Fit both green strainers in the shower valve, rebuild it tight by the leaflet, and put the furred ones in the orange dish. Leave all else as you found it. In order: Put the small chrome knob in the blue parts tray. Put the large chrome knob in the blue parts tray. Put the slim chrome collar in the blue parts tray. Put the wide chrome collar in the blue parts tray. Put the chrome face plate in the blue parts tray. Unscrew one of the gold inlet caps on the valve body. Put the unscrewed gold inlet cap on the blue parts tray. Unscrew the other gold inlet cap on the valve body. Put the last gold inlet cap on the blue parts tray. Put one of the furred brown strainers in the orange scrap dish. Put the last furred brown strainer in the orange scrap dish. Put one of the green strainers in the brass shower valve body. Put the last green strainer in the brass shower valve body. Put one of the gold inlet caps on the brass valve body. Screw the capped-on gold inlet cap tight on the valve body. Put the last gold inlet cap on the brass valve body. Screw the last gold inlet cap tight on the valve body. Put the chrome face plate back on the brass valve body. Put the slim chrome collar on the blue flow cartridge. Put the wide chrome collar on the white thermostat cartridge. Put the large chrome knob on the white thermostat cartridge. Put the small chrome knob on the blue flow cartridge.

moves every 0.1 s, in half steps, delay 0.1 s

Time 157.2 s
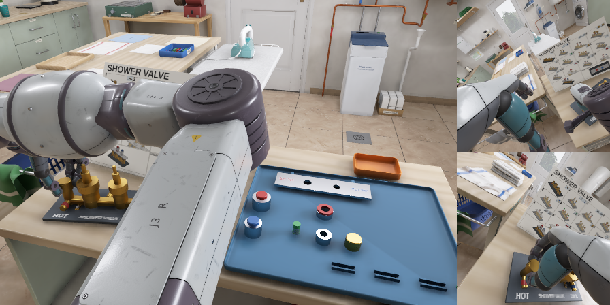C531 R399619417501600500533500594025t521532654i534579655m509575655e502551354 L358557413501600500478500403119t521514652i530370654m506370654e268566341

R498500501498400501500t502527492i498485496m499490495
R498500501499402503500t503530491i497483495m499488495e576518470
R498500501499410503500t503530490i497482494
R500500500499420503500t504530490e547524481
R499500503498428504500 Le501504502
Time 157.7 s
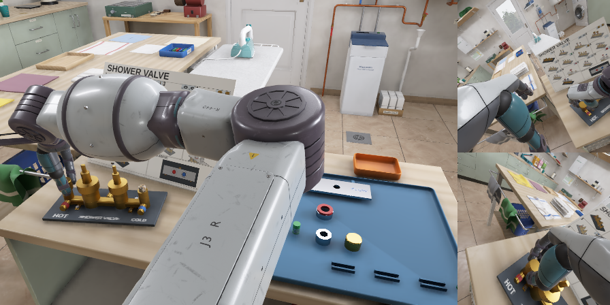C531 R399619417502600500451501587021t521535653i534577655m508575654e518556348 L358557413501600500478500403119t521514652i530370654m506370654e268566341

R499500503498454504500
R499500503499482503500
hold
R498500501
Rt502525492i497486495m500492496
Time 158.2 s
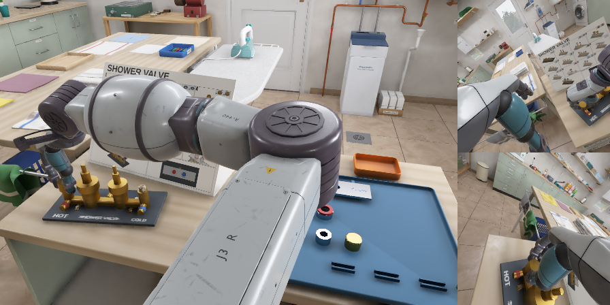C531 R399619417501600500429500571021t522535653i534577655m508574654e520558347 L358557412501600500478500403119t521514652i530370654m506370654e268566341

Rt501510498i499495499m500497499
R500500500500502500500t500499500i500501500m500501500
R500500500500504500500
R499500498500506500500m500501500
R499500498500514500500t500500499i500501500
